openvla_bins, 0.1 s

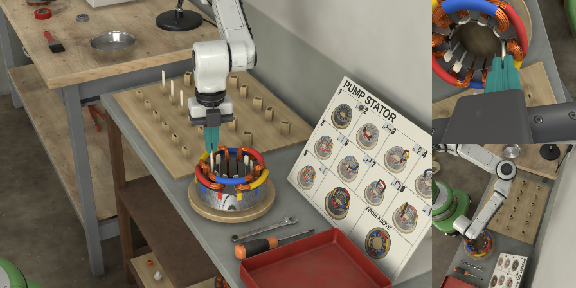R -11 3 1542, 1 84 55, -98 11 -15, 2. Base. Camera 1007, -1 -84 -55

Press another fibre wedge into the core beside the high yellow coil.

128 131 130 128 128 128 0 128 128 128
